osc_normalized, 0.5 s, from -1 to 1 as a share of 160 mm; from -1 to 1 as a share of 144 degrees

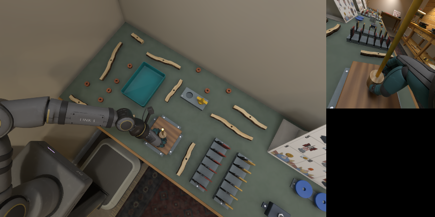R 485 -230 59, 37 -17 -91, -44 -90 -1, 25, tips 14 17 104, 17 56 105, 3 53 104. Base. Camera 460 -251 729, 19 13 -97, 57 -82 0

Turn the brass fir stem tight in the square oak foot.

[-0.003, 0.000, -0.001, -0.001, 0.000, -0.170, 0.75, 0.003, -0.001, -0.002, 0.003, -0.010, -0.004, -0.003, -0.012, -0.005, -0.002, -0.001, 0.000]
